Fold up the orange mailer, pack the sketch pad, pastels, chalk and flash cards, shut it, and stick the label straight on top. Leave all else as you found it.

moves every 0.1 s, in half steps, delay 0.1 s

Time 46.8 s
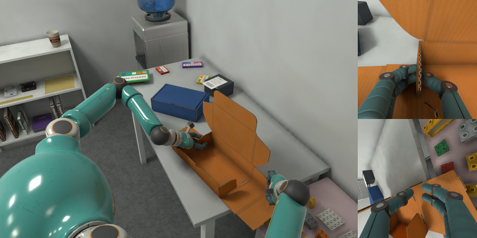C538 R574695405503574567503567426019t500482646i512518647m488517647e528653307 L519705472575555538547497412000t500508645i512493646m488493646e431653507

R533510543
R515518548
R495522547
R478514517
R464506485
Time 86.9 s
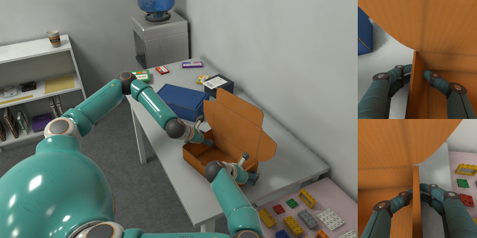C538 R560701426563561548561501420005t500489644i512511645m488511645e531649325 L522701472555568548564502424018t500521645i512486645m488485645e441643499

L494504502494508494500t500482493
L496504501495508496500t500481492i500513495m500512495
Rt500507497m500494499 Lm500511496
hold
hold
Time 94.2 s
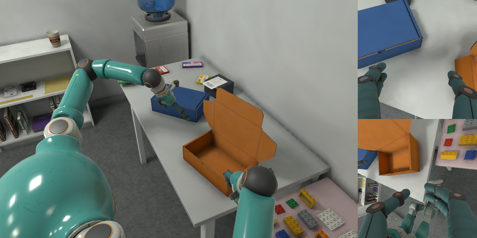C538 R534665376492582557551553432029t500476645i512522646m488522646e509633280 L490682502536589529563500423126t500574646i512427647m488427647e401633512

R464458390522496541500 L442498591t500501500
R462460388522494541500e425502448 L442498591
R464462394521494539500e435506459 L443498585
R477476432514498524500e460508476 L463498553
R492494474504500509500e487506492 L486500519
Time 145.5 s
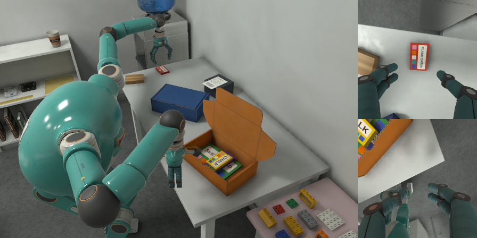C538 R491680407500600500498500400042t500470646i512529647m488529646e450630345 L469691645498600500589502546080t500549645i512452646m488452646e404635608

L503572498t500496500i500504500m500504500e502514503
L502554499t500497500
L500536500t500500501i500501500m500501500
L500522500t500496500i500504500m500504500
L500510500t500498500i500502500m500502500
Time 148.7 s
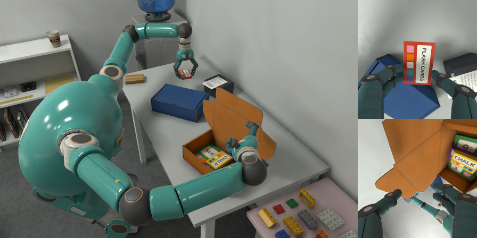C538 R546652426507529595440578481063t500459646i512539647m488539646e469645354 L505681577499600500598501520052t500535645i512467646m488467646e434633607

L563496382500514500500
L561496386500512500500
L556500396499512498500
L555500394499512498500e588492437
L557500393499512498500
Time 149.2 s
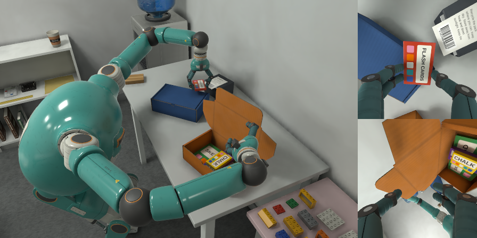C538 R546653426507529595440578481063t500459646i512539647m488540646e469645354 L521680547498600500600502508052t500535645i512467646m488467646e461633596

L558498392499512498500
L553500403500512500500
L531500441
L510500482
hold
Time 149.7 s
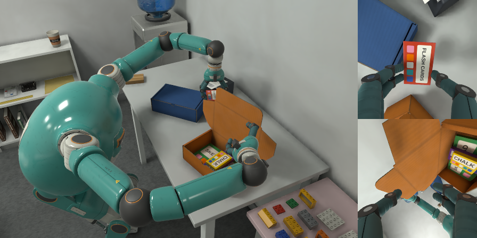C538 R546653426507529595440578481063t500459646i512539647m488540646e469645354 L533680524498600500600502499052t500535645i512467646m488467646e481633577

hold
L500500500
hold
hold
R499500503
hold
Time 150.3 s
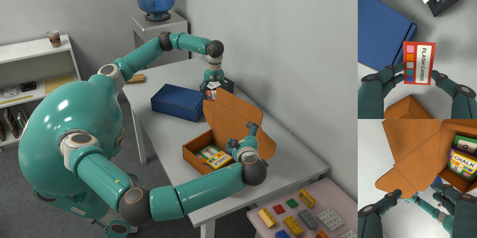C538 R546653426507529595440578481063t500459646i512539647m488540646e469645354 L533680524499600500600501499052t500535645i512467646m488467646e481633577

hold
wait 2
B500498502
B499495504
B498492506
B498489508
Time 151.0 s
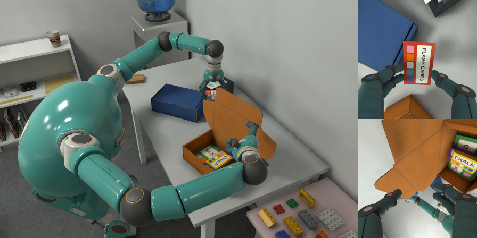C538 R546653426507529595440578480063t500459646i512539647m488540646e470645353 L532681524499600500600501500052t500535645i512467646m488467646e480633577

B498487511
R502500499 B498485513
B497482514
B496479516
B496477518
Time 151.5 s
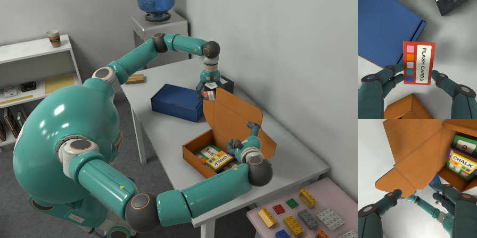C538 R546653425501529596442578477063t500459646i512539647m488540646e474645348 L528680522499600500600501505052t500535645i512467646m488467646e472633571

B496475519
B496474521
B496472523
B496470524
B495467525
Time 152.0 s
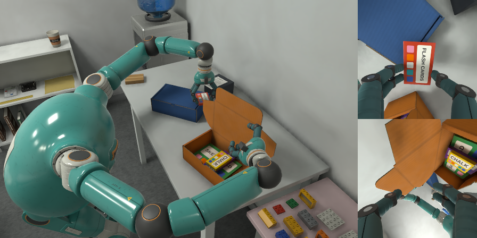C538 R547653423494529595443578473063t500459646i512539647m488539646e480645342 L521680519499600499599501512052t500535645i512467646m488467646e464633565

B495466526
B494465528
B494464529
B495463530
B495462530
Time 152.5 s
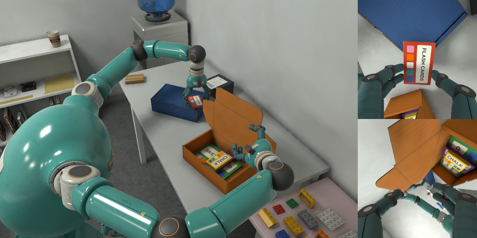C538 R549653420483529594447578466063t500459646i512539647m488540646e493645331 L512680512499600499597501524052t500535645i512467646m488467646e448633550

B494461530
B494461531
B494461531
B494461531
B494461531
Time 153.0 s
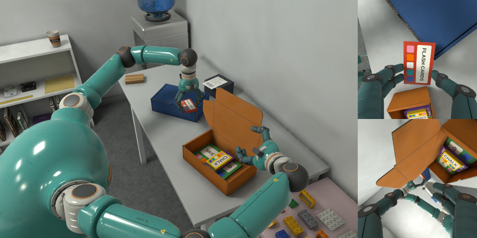C538 R551653418473529592451578461063t500459646i512539647m488540646e503645324 L504680505499600499594501534052t500535645i512467646m488467646e438633538

B494461531
B494461531
B495461530
B495462529
B495464528
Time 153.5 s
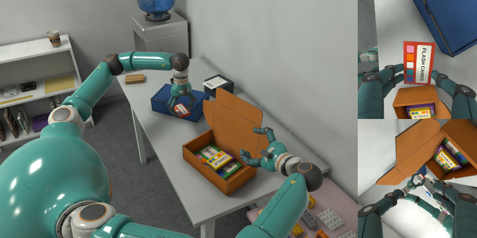C538 R553653416463529588456578455063t500459646i512539647m488540646e517645317 L496680497499600499589501545052t500535645i512467646m488467646e427633521

B494465528
B494466527
B495468526
B496470524
B496471523
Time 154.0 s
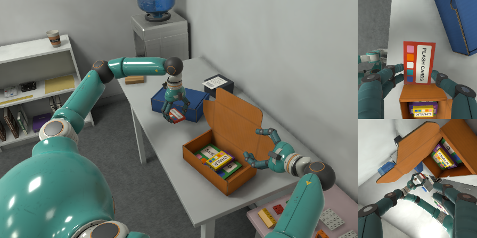C538 R555653414454529584461578451063t500459646i512539647m488540646e530645312 L490680489499600499584501554052t500535645i512467646m488467646e419633505

B496473521
B496475520
B496477518
B496479517
B497482515
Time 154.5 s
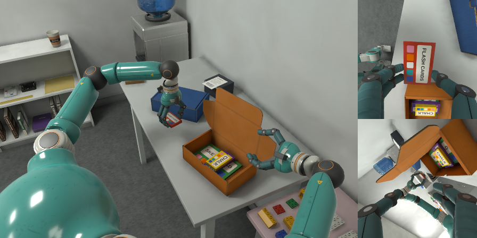C538 R557653413447529580465578448063t500459646i512539647m488540646e540645309 L487680482499600499580501560052t500535645i512467646m488467646e414633493

B498484512
B498487510
B498489509
B498492507
B499495504
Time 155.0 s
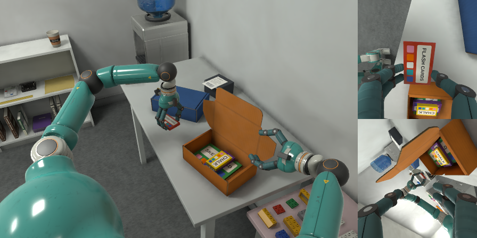C538 R558653412444529577467578447063t500459646i512539647m488540646e546645308 L485680479499600499577501564052t500535645i512467646m488467646e411633486

B500497502
hold
hold
hold
R520494520509508513500 L522500479500526500500
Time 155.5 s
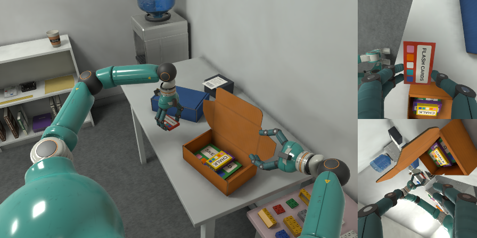C538 R558653412443529577467578446063t500459646i512539647m488540646e547645307 L485680478499600499577501564052t500535645i512467646m488467646e411633484

R542488542520518527500 L545502456500550500500
R553488559525522534500 L555502449500558500500
R549488564524520532500 L554502450500560500500
R530492542516512521500 L552500452502560499500
L551500450502560499500
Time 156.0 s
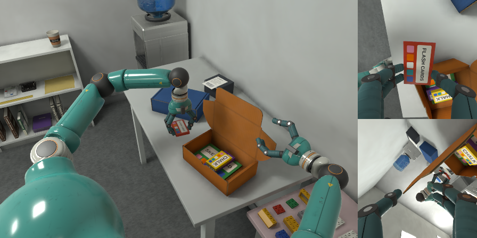C538 R569649425452502588442574467063t500459646i512539647m488540646e549653316 L497681467498600499598502522052t500535645i512467646m488467646e423634481

L552500449500560500500
L552502449500558500500
L552502452499558498500
L552502452501560497500
L551502450502560499500e552496459
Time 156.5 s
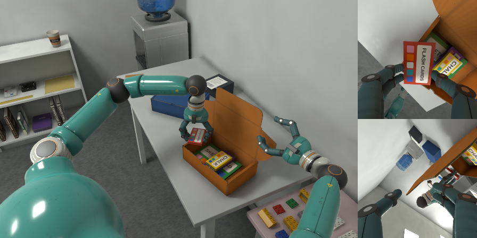C538 R570649425453500588441574468063t500459646i512539647m488540646e549655318 L511681453499600500594501466052t500535645i512467646m488467646e439635473

R500500500 L552500449500558500500
L554500450500560500500
L547502455502556499500
L529500471502534499500
hold
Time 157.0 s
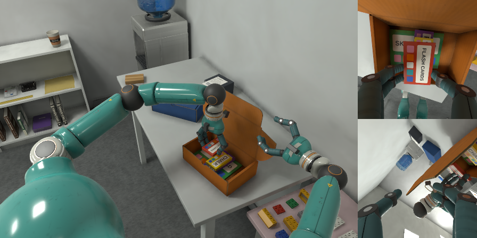C538 R570649425453500588441574468063t500459646i512539647m488540646e549655318 L525682440499600501563501423052t500535645i512467646m488467646e453635460

L500500500499502498500
hold
L501504502
L509526503
L516550506
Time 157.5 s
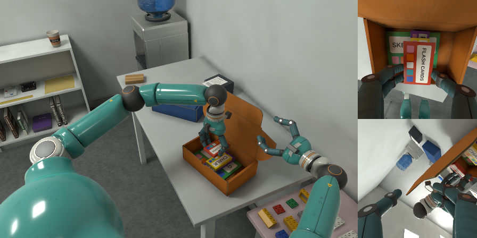C538 R570649425453500588441574468063t500459646i512539647m488540646e549655318 L526684440500600501562501421052t500535645i512467646m488467646e454637459

L513562506
L507562503
L503546501
L500526500t500489498i500510498m500510498
Lt500496500i500503500m500503500
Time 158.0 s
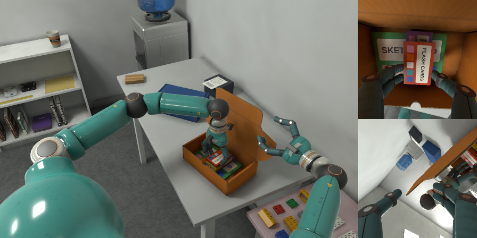C538 R570649426453500588441574468063t500459646i512539647m488540646e549655318 L528697441500600500562501421052t500535645i512467646m488467646e456643459

L498502501t500501500i500499500m500499500
Lt500502500i500498500m500498500
L500502500t500503500i500497500m500496500
Lt500503500i500496500m500496500
Lt500506500i500493500m500493500
Lt500504500
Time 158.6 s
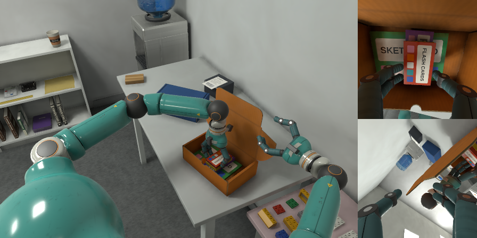C538 R570649426453500588441574468063t500459646i512539647m488540646e549655318 L528698441500600501562501421059t500539645i512464647m488463647e455644460

hold
hold
hold
hold
L495450496
L491408489503500498500t500501500i500499500m500499500
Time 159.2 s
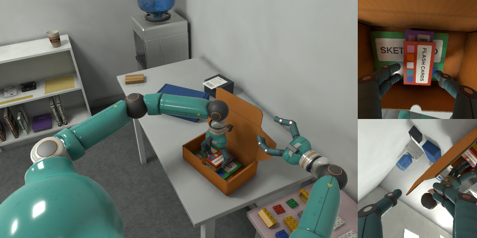C538 R570649426453500588441574468063t500459646i512539647m488540646e549655318 L527697441499600501562501421068t500543645i512458647m488458647e455644460

L485422477515506483500
L479462464528514470500
L478494459534516461500
L480512458536518460500
L486514471523512473500
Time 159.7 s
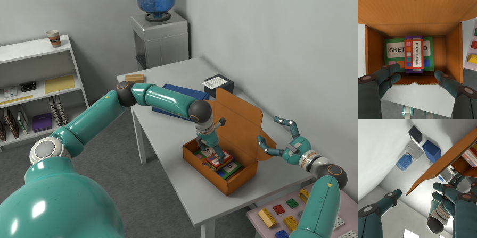C538 R570649426453500588441574468063t500459646i512539647m488540646e549655318 L523684433525594521555504416069t500544645i512457646m488457647e449633464

hold
hold
hold
R475500531 L502528499
R452500558503500493500t500504500i500496500m500496500 L502552499
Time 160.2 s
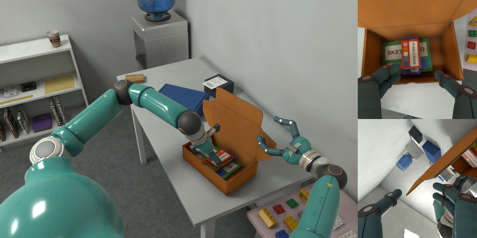C538 R569649426453500588441574468063t500459646i512539647m488540646e549655318 L523685431534590526552506415070t500544645i512457646m488457647e447633465

R452500558510500479500t500508499i500494500m500494500 L496546498
R468500538519500466500t500503500i500497500m500497500e500506519 L492524496
R479502516526500452500t500506499i500495500m500495500e498508501 L494510494
R483504499531502441500t500507499i500494499m500494499e501512487
R483506492531506441500t500502500i500498500m500499500e501518473
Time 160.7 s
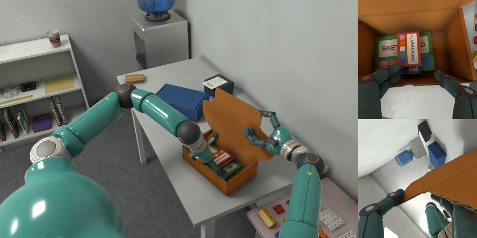C538 R559649437453500588467592482052t500466645i512535647m488534646e549656322 L522693430533591526552505415069t500544645i512457646m488457647e448637466

R483506492529510445500i500499500m500500501e500516464
R484510494525512447500t500503500i500496500m500498500 Le502494496
R485512495524512446500t500509499i500493499m500494499
R485516495523514444500t500516497i500488498m500488498 Lt500501500
R485518495521516445500t500523493i500481496m500484496
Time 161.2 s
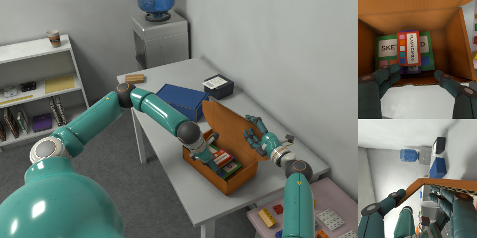C538 R554652435463500593521597508041t500471645i512530646m488527646e548662312 L522693430533591526552505415069t500544645i512457646m488457647e447637466

R486522497519516445500t500526490i500480494m500483495 Lt500501501
R487528499518516443500t500521491i500487496
R491530501516518441500t500511495i500497499m500497499
R496530501514518441500t500489505i500509505m500507505 L502502499501502502500t500501500
R500530500513516436500t500497504i500502503m500503504 L500502500
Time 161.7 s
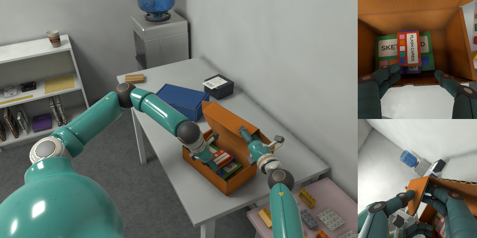C538 R551657434479500598570570515012t500485641i512515643m488514643e547667305 L522693430533591526552505415070t500544646i512457646m488457647e447637466

R502526503510512443500t500505501i500497501m500497501
R502510503502502492500t500507498i500498500m500497499
R500492500491492544500t500498501i500506502m500505501 L498496501t500497500i500504500m500504500
R508482497484484570500t500488502i500514502m500514502 L488458508501506502500t500489500i500512500m500512500
R514478493480480578500t500492502i500509502m500509502e505474516 L477418523501514502500t500488500i500512500m500512500
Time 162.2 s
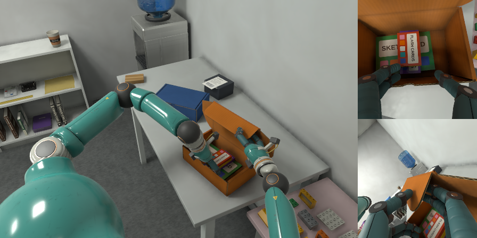C538 R551657434479500598571569515019t500481644i512517645m488516645e547668305 L521692430533591526551506414067t500543646i512459647m488459647e447636466

R525476484474480584500t500487501i500513501m500513501e506464513 L466418558499528503500t500488500i500512500m500512500
R541472468471484579500t500499500i500501500m500501500e504456502 L460442588501538504500t500488500i500512500m500512500
R562468431471498529500t500506499i500496500m500496500 L457454602502544506500i500508500m500508500
R576464400473506470500t500516496i500488498m500488498 L457452602500544507500t500491498i500507499m500507499
R562476419477496443500t500503500i500498500m500498500 L456450601499544506500t500496500i500503500m500503500
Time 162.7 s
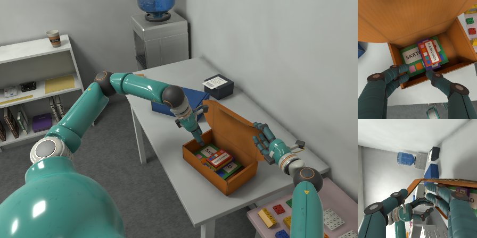C538 R565649419469514594532595496028t500477645i512522646m488522646e547652300 L510672453536592513518507402031t500524646i512477646m488476646e423630480

R538492463482480440500t500503500i500498500m500498500 L459452601501546504500t500492498i500505499m500505499
R524502494483470442500t500512496i500490497m500490497 L462456606502546506500t500483494i500513496m500513496
R518506505486468442500t500503500i500498500m500498500 L465456604503548505500t500497500i500502500m500502500
R513506506486466442500t500510497i500492498m500492498 L485456594504552499500t500505502i500498501
R510504508486464442500t500493503i500505502m500505502 L506460582507556493500m500495502
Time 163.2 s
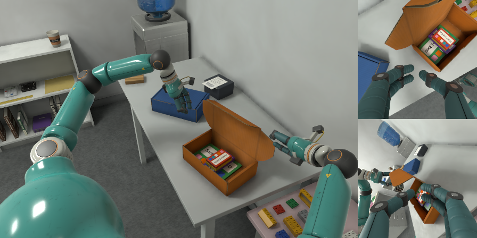C538 R571649415464543583575567498013t500485643i512516645m488515645e548646308 L501661478536593499478508403012t500513643i512484645m488484645e410631484

R509506511487464444500 L530470567508558487500i500497501e524500494
R509508511485464445500 L547478550509558485500
R509506511485466445500e490458554 L563492530511552483500t500501500
R509506511487466444500 L566504517509542485500
R508506509487464444500 L540506507505524489500
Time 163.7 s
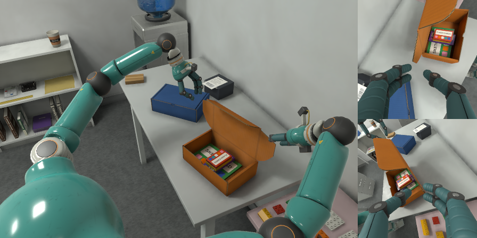C538 R574652417470571564595521522023t500479645i512520646m488519646e546638325 L512655492543589485435519427023t500521645i512480646m488481646e419632482

R508506509485464445500 L516502502502508496500
R505506511485464445500
R504508509488466448500
R503506505492480467500
hold
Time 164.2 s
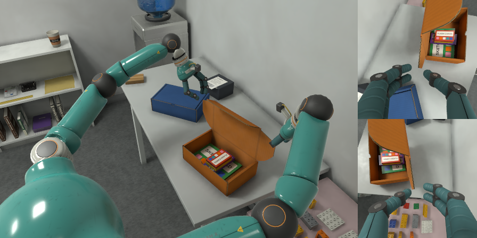C538 R576654419493588547582478552023t500479645i512520646m488520646e544631333 L516656492544588483430522432023t500521645i512480646m488481646e425633480

hold
hold
R494526502t500502500i500498500m500498500 L514526488498502501500t500498500i500502500m500502500
R487552506500504500500t500503499 L527550480498504504500t500497500
R486558512t500503500i500497500m500497500 L526556478i500503500
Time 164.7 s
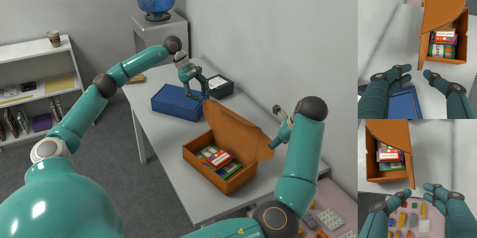C538 R575658419494588547583478552022t500480645i512519646m488519646e544632332 L518659490544588482429521432022t500520645i512481646m488481646e425634480

R485548514t500504500i500495500m500495500 L518548481t500495500i500504500m500504500
R487536513t500504500 L508538487i500504500
R491526508t500504500i500495500m500495500 L506526491t500496500i500504500m500504500
R496516505t500502499i500498499m500498499 L504514495t500499500i500501500m500500501
Rt500506498i500496498m500496498 Lt500496498i500503499m500503499
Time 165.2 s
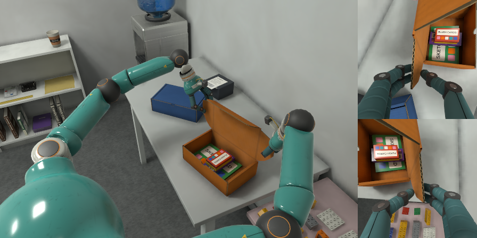C538 R573669422495588547583478551010t500486645i512514646m488513646e546637329 L522670486542589481429520433011t500514645i512486646m488486646e427640481

Rt500501500i500499500m500499500 Lt500499500i500502500m500502500
Rt500503499i500497500m500497500 Lt500498499m500502499
Rt500502501i500498501m500498501 Lt500499501i500502500m500502500
Rt500502501i500497501m500497501 Lt500497501i500504501m500504501
Rt500502502i500497501m500497501
Rt500503501i500496500m500496500 Lt500496500i500505500m500504500
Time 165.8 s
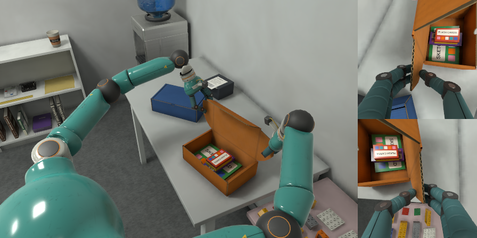C538 R573669422495588547583478551003t500490645i512510646m488510646e546638329 L522670486543589481429520433006t500511645i512489646m488488646e427640481

Rt500499500i500495500m500497500 Lt500495500i500506500m500506500
Rt500504498i500497498m500497498 Lt500497499i500503499m500503499
Rt500508496i500495497m500494497 Lt500494497i500505497m500505498
Rt500512494i500493496m500493496 Lt500490495i500508496m500507496
Lt500490495i500508496
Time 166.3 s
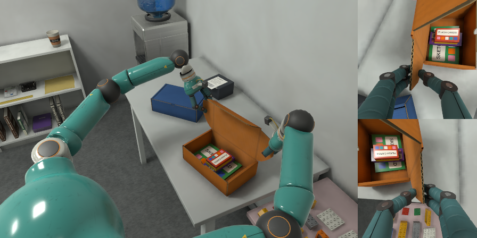C538 R573669422495588547583478551000t500491645i512507646m488507646e546638329 L522670486543589481429520433000t500509646i512492647m488492647e427640481

Rt500510495m500493497 Lt500489495i500509496m500508496
Rm500492497
Lm500508497
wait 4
R502498499
hold
hold
R488500493498524504500 L492502491497474502500
R478502488497550507500 L482504480494450506500
R471502488497560509500 L481504474493440507500
R468502492498562511500 L484502472492438505500e477478505
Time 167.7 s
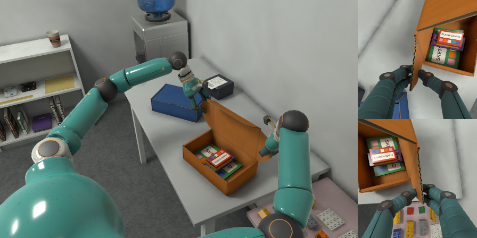C538 R571669421501589546592480535000t500492645i512507646m488508647e546637326 L520670485544589488442517420000t500508645i512493646m488492647e423639482

R469502496498562516500 L490502471487438506500i500507497m500511495
R468500502500562519500t500509496i500495498m500489495 L494500468482440505500
R467500508503560519500 L499500465481440503500
R466500510506558520500e495484511 L501500466479440502500
R468502514509560521500e495486511 L504502466478440500500
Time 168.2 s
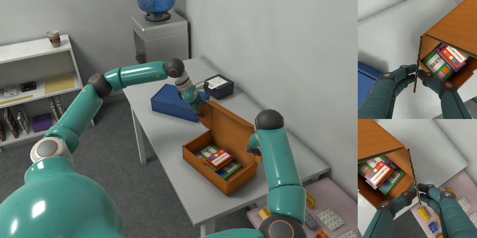C538 R562669420515590540596496473000t500492645i512506646m488508646e545631324 L517670477541591503502503400000t500508645i512493646m488492646e420635482

R472502516510560519500e496490512 L507502467481442496500
R470504517515558516500 L509504466483442489500
R469508515523556509500 L506508465486444483500i500509497m500509497
R466514510526552500500 L502514463494448476500
R467518505528546491500t500510495m500492497 L497518463500454471500
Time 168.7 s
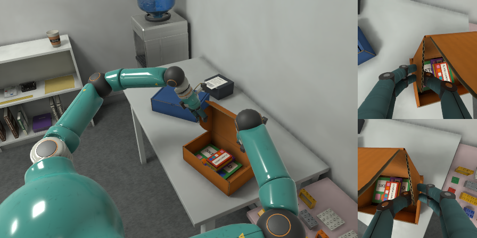C538 R554670423526586543568515428000t500491645i512506646m488508646e544630324 L518671469547587514553485416000t500508645i512492646m488493646e420634482

R470524498531532485500 L491524468507468467500
R473528492531518482500 L486530471510484465500e470512513
R477530487530504480500 L482534476513498465500
R481530486528492477500 L481534482517510467500
R486530483521482474500 L480536487520518472500
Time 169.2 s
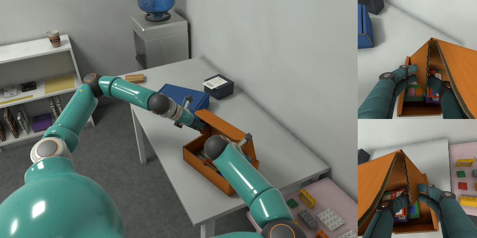C538 R548676422547568556555526421000t500491645i512507646m488508646e546633319 L515676463565569531563474427000t500508646i512493646m488493647e413636485

R490530481517476472500e503524453 L478536493523526477500
R494528480511472469500e499524455 L479534497528530484500
R496524483506472470500 L483532499528528489500
R499514491502484482500 L490522499517518493500
R499504498500494493500
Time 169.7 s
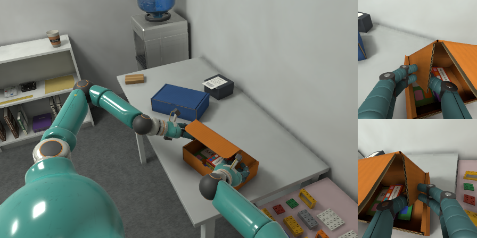C538 R546683418549546574577518438000t500491645i512507646m488508646e547641307 L510683462584546528540482410000t500509646i512493646m488493647e401645488

Li500507497m500508496
hold
Rt500508496i500495499m500494498
Rt500503499i500498500m500498500
Rt500499500i500501500m500501500
Rt500498500i500502500m500502500
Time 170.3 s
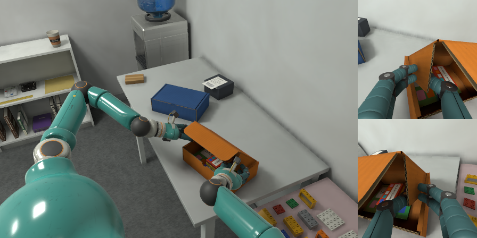C538 R546684417548544576579515441001t500490646i512508646m488508647e547642306 L510684462585544527538484409000t500509646i512493646m488493646e399646489

R503498501t500497500i500503500m500503500
Rt500496500i500504500m500504500 Lt500488494i500506499
Rm500504500
Ri500503499m500503499
Ri500501500 L502506499
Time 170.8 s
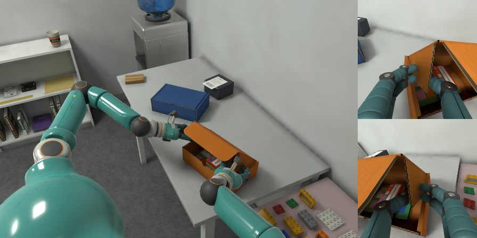C538 R546683417548544576579515441010t500486646i512513646m488514647e547642306 L510684462585544527538484409000t500509646i512493647m488492646e399646489

hold
Rt500496500i500504501m500504500
R500496493t500487500i500513501m500514500
R497494485t500479500i500521500m500521500
R485496477498500504500t500476500i500524500m500523501
R470498469496498508500
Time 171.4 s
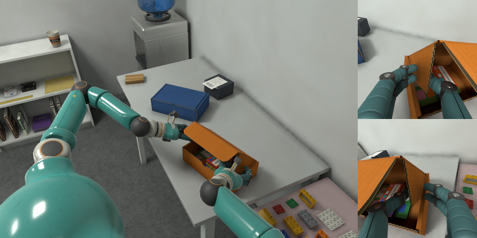C538 R546682416549544575579515440034t500474646i512525647m488526646e546641304 L510684461585544527538484409000t500509646i512493647m488492646e399646489

R462498460492488510500
R464500457490474514500
R488498453489470519500
R513496451489472519500
R532490465493474519500t500497500i500503500m500503500
